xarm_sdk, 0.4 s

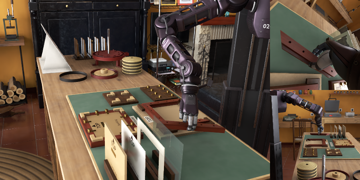R 422 -318 84, -15 -5 -99, 98 10 -15, 23, tips 12 20 105, 21 54 106, 6 55 105, -8 36 47, -18 35 43. Base. Camera 1377 -367 568, -92 -15 -35, -17 99 2
arm.set_servo_cartesian([421.7, -317.9, 84.3, -171.3, 1.8, 96.0])
arm.set_gripper_position(239)
arm.move_thumb(11.9, 19.6, 104.6)
arm.move_index(20.6, 54.5, 105.6)
arm.move_middle(5.7, 55.2, 105.1)
arm.move_ring(-8.5, 35.7, 46.9)
arm.move_little(-18.0, 35.0, 42.6)
base.move(0.0, 0.0, 0.0)

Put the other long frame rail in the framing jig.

arm.set_servo_cartesian([351.9, -314.4, 83.5, -170.4, 2.1, 133.6])
arm.set_gripper_position(85)
arm.move_thumb(14.6, 37.6, 99.6)
arm.move_index(19.0, 46.2, 103.2)
arm.move_middle(5.2, 47.5, 102.3)
arm.move_ring(-8.7, 35.5, 47.0)
arm.move_little(-17.6, 34.5, 43.0)
base.move(-0.1, -0.1, 0.0)
